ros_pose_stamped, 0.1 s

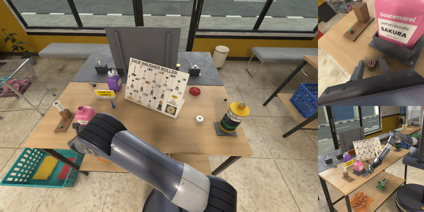R 367 643 16, 50 55 -67, 74 -67 0, 42. Base. Head 2 50. Camera 18 159 733, 65 2 -76, 4 -100 0
pose: {position: {x: 0.3674, y: 0.6425, z: 0.0155}, orientation: {x: -0.836, y: -0.369, z: -0.372, w: 0.165}}
gripper: {position: 0.0416}
base: {forward: 0.0000, left: 0.0000, turn_left: 0.000}
head: {pan: 0.041, tilt: 0.865}

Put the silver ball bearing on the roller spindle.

pose: {position: {x: 0.3668, y: 0.6423, z: 0.0158}, orientation: {x: -0.836, y: -0.369, z: -0.372, w: 0.165}}
base: {forward: 0.0000, left: -0.0001, turn_left: 0.000}
